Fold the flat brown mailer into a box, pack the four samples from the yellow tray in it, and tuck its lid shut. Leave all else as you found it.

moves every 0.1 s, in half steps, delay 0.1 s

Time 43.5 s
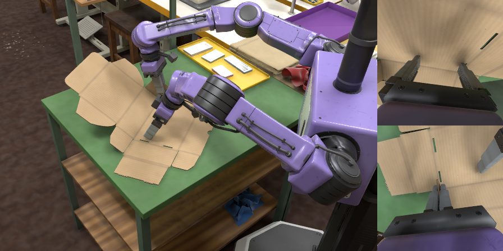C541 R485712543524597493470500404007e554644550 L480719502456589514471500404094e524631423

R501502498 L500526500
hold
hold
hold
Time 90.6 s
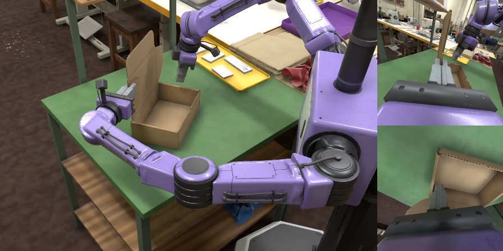C541 R500692533480598507512509401000e584621568 L466675498531506595595497469005e513662392

R567508561499484492540e567530554
R595510583499478489540e596546569
R599510587499476489540e602552564
R595512589500476487540e600560554
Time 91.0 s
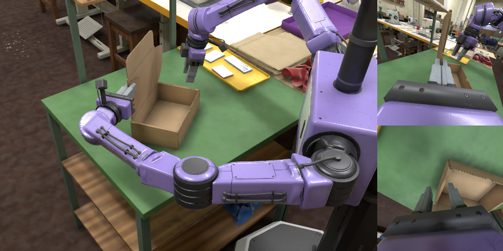C541 R510693542483598505520508402040e593626576 L466675498531506595595497469005e513662392

R590512590500476487524
R583514597500476487500
R576514604500476487500
R564514612500476487500
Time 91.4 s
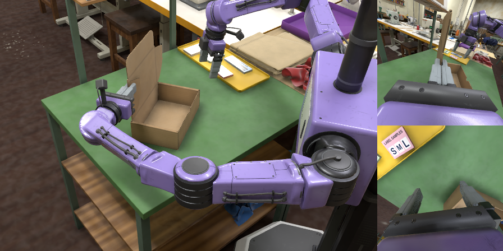C541 R529695560490599502537505407093e616642586 L466675498531506595595497469005e513662392

R554516618500478487500
R546522619500480487500
R540536614502482488500
R527564585502486491500
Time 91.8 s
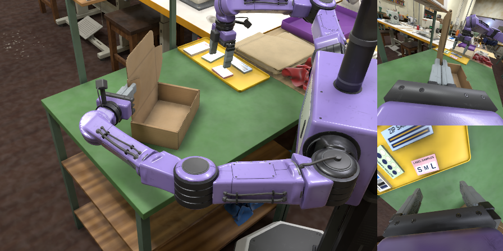C541 R539699581496600500549501413093e624653588 L466675498531506595595497469005e513662392

R516590554502490494500
R507574526
hold
hold
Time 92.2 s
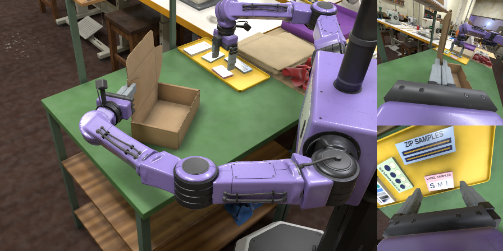C541 R542711591500600500555500416093e626657588 L466675498531506595595497469005e513662392

hold
R497522498
R495542496
R498550496
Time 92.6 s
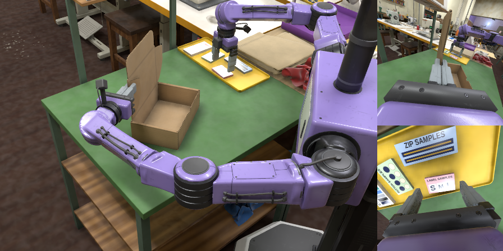C541 R542712591499600500554501416093e626657588 L466675498531506595595497469005e513662392

R498540499
R500524500
hold
hold
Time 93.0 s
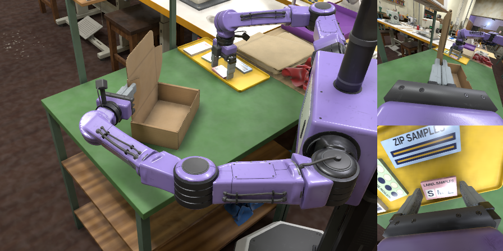C541 R542720590500600500554501416093e625657588 L466675498531506595595497469005e513662392

R497502500
hold
hold
R500502500500500500477
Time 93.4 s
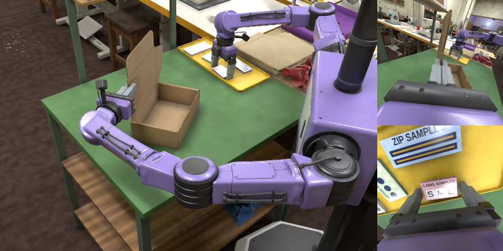C541 R541720590499600500554501416093e625657588 L466675498531506595595497469005e513662392

hold
hold
hold
R497494500
R497458500
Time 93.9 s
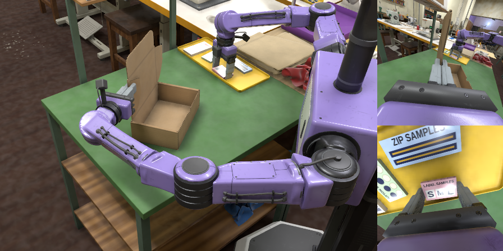C541 R542720590499600500554501416078e625657588 L466675498531506595595497469005e513662392

R495418496500498500490
R492396475498490499500
R485404452500478497500
R474428423500464497500
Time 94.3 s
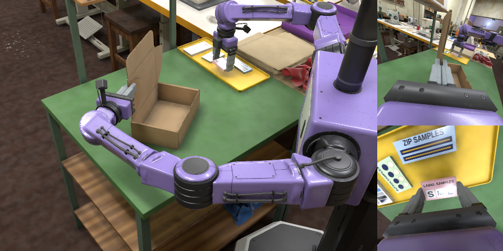C541 R541709589499600500556501417078e625656588 L466675498531506595595497469005e513662392

R466454401500454500500e460444496
R459474391500450500500e449442493
R455482387498452499500e440438488
R448486389497460500500e428434481
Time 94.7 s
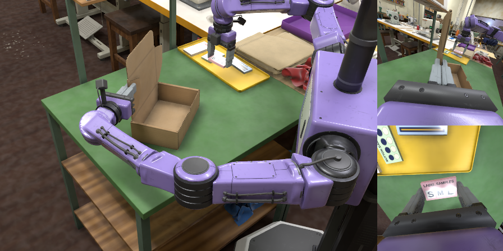C541 R536698573500600501575501434078e618645587 L466675498531506595595497469005e513662392

R440490393497466500500e419438473
R433494398499474502500e411444467
R426498400499480502500e404450459
R422498402499484502500e402458453
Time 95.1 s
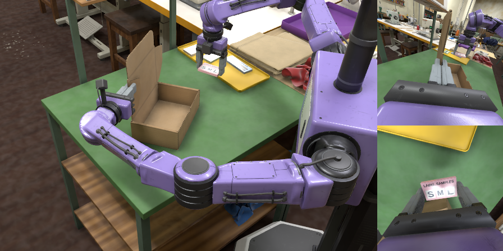C541 R524696551501600501589500454078e599631580 L466675498531506595595497469005e513662392

R420500405499486502500
R418502407499488502500
R418502407498488503500
R420502405498488503500e410494433
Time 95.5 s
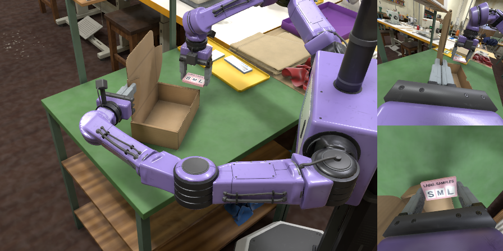C541 R510696533501600501593500462078e581625569 L466675498531506595595497469005e513662392

R421502406499488502500e414502431
R424512406499490502500e417510428
R433522413499492502500e427514431
R456522439
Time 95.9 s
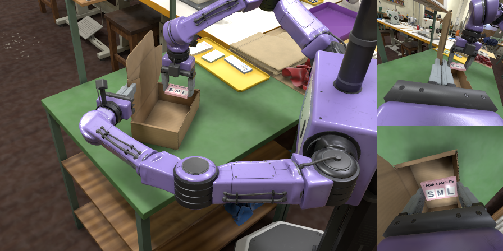C541 R497697516501600500595500469078e566626556 L466675498531506595595497469005e513662392

hold
hold
hold
R497538500
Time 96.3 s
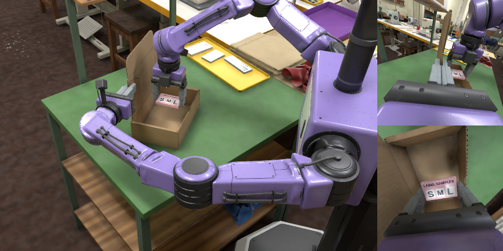C541 R493699511500600500596500470078e563627554 L466675498531506595595497469005e513662392

R498574499
R500602500
R499598502e482544503
R499576502e486538504
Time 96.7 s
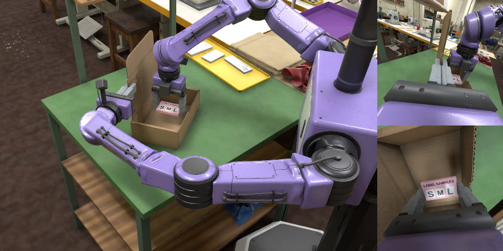C541 R493711510500600500596500470078e560633553 L466675498531506595595497469005e513662392

R499552502
R499526502
R500512500
hold
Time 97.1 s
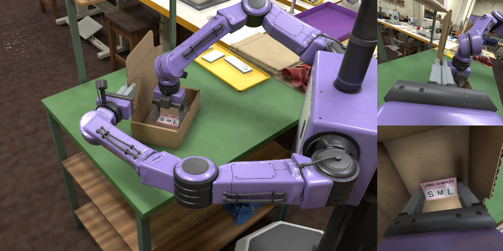C541 R493720511500600500596500470078e559637554 L466675498531506595595497469005e513662392

hold
hold
R497500500500502500514
hold
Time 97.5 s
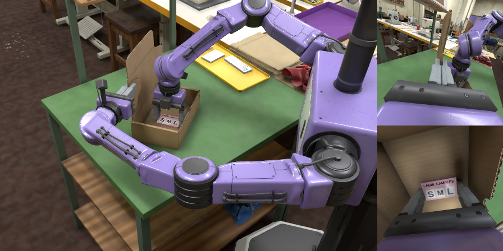C541 R493720510500600500595500470091e559636554 L466675498531506595595497469005e513662392

hold
R499502502
R499478502
R499436502
R502396504500498500500e525454504
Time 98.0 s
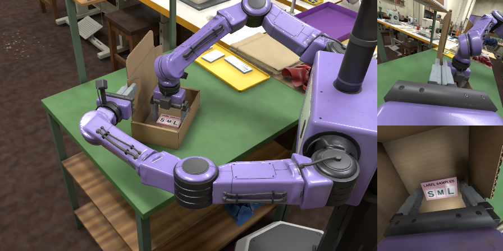C541 R493718510500600500595500469092e560634554 L466675498531506595595497469005e513662392

R508382506e531452509
R528400522500492500500
R554434548501482498500
R579468568501474498500
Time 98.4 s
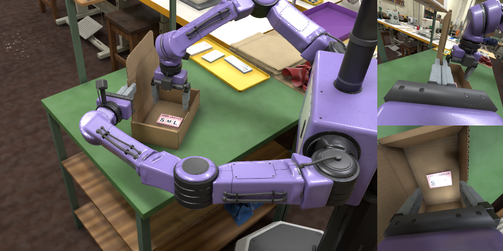C541 R496699513499600500596501472092e568626558 L466675498531506595595497469005e513662392

R593488579500472497500
R596498582500472497500e596520585
R596502582500472497500
R596502582501470498500
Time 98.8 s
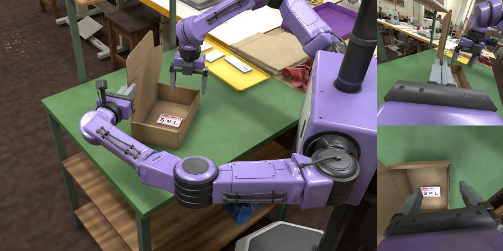C541 R510696525499600500599501487092e580626570 L466675498531506595595497469005e513662392

R596502582501470498500
R596502582500470497500
R595502583500472497500
R591502585500472497500
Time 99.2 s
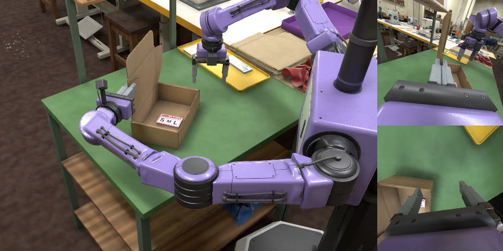C541 R528696540498600500600502506092e601634582 L466675498531506595595497469005e513662392

R586504592501470498500
R575506598502470497500
R567508605502470497500
R557508612502472497500
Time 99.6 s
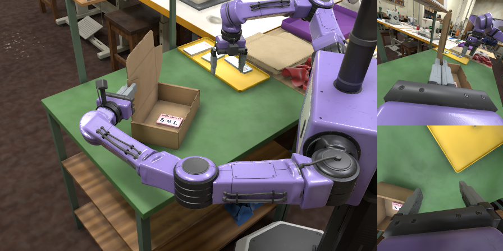C541 R544696556498600499597502524092e622650588 L466675498531506595595497469005e513662392

R548510616501472498500
R542512621501472498500
R539512621501472498500
R537516620502472497500
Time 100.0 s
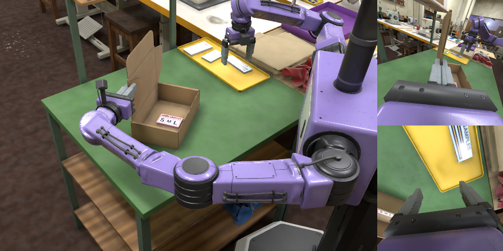C541 R553697577498600499591502541092e634666586 L466675498531506595595497469005e513662392

R536522618502474497500
R530546601502478497500
R521580570501484498500
R511584534e514540486
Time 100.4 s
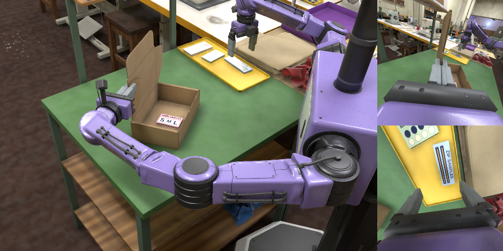C541 R560701597499600499583501555092e638674584 L466675498531506595595497469005e513662392

R504556514
hold
hold
hold
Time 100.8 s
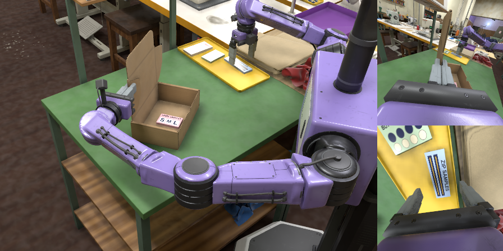C541 R561712602500600499581501558092e639679582 L466675498531506595595497469005e513662392

R499510502500500500460
R499520502
R500528500
R502530501
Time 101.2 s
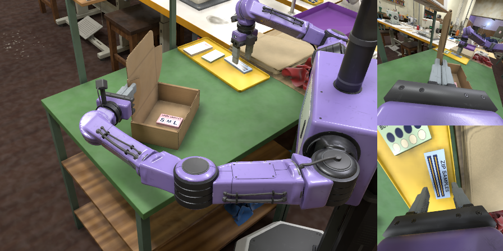C541 R561713602500600499581501558052e640680581 L466675498531506595595497469005e513662392

R500532500
R499534502
R499524502
hold
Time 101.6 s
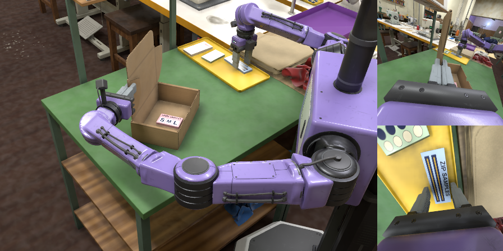C541 R561719602500600499581501558052e640683580 L466675498531506595595497469005e513662392

hold
hold
R498502499500500500483
hold
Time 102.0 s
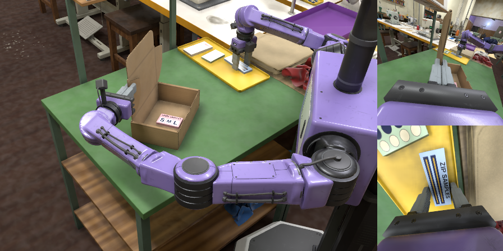C541 R562720602500600499581501558052e640683580 L466675498531506595595497469005e513662392

hold
hold
R499494502
R499456502
R497416495500502500500
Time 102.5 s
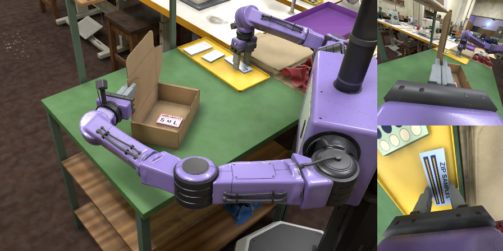C541 R562720602500600499581501558044e641683580 L466675498531505595595497469005e513662392

R490396471500510500500
R479406443501522498500
R470434412500534497500
R464462392498542499500
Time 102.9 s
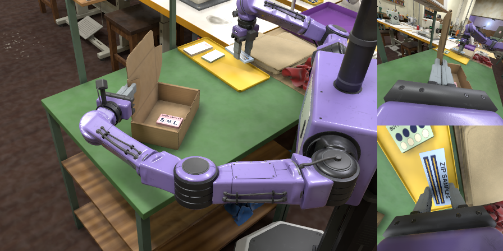C541 R560704597499600500585501553044e639674583 L466675498531505595595497469005e513662392

R461480382498546499500
R460486381497548500500
R457486381497548500500
R454488381497546500500
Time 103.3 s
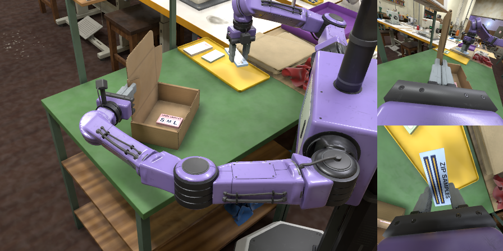C541 R554698577500600501596500528044e634665586 L466675498531505595595497469005e513662392

R443490385500542500500
R435492389500536500500
R423494398499530502500
R415496404496524502500
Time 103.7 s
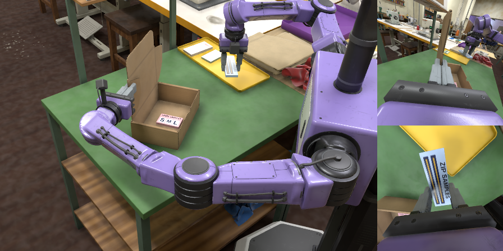C541 R543696554500600501600500499044e616647587 L466675498531505595595497469005e513662392

R408498411498520503500
R404500415499516502500
R401500416499516502500
R400500417499514502500
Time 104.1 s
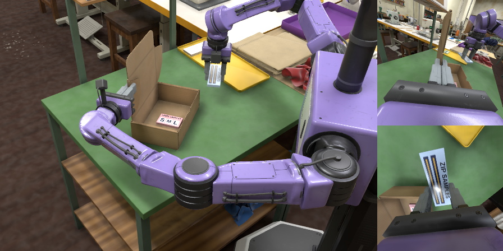C541 R526696538501600501599499487044e595633580 L466675498531505595595497469005e513662392

R400500417499514502500
R400500417499514502500
R401500418498514503500e403486423
R403504417499514504500e408498419
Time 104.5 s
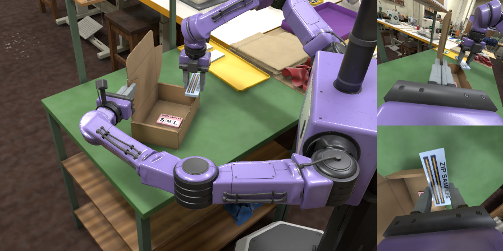C541 R511696525501600501598499479044e580627570 L466675498531505595595497469005e513662392

R408514416500514503500e414508418
R421522419500512503500e423514420
R448520443
R474512474
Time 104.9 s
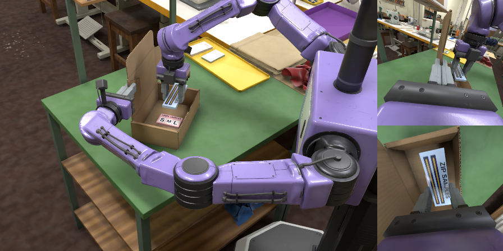C541 R493698508501600501596500470044e561629552 L466675498531505595595497469005e513662392

hold
R497500500
hold
R497506500
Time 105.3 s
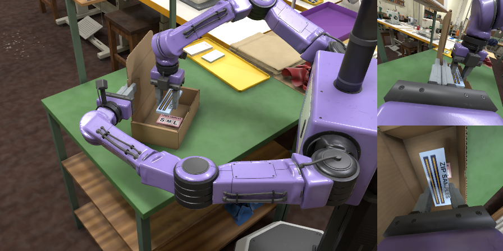C541 R492699506499600500595501470044e561629551 L466675498531505595595497469005e513662392

R499534502500498500500
R499566502498496499500
R500586500
R500586500500498500500e485540503
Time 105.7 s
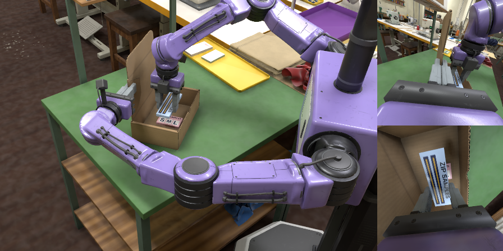C541 R492706506500600500596500471044e559633552 L466675498531505595595497469005e513662392

R500566500
R499546502
R499522502
R499510502
